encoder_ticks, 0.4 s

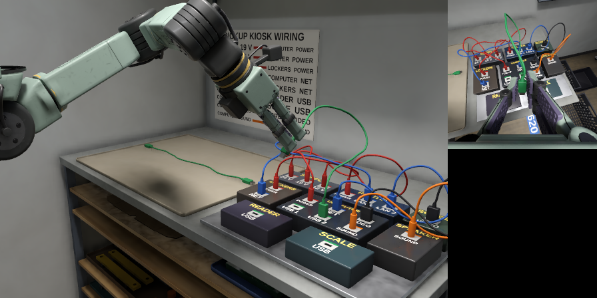R joints -3 115 77 116 105 98 -98, 586 -397 1028, 67 -17 -72, -25 -97 0, 16. Torso joints 615. Base. Camera 36 -839 1207, 65 71 -28, 74 -67 -1
2014,3354,2928,3369,3247,3159,928,16,615,0,0,2048

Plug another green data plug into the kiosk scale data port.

2214,3371,3104,3317,3368,3227,743,10,615,0,0,2048
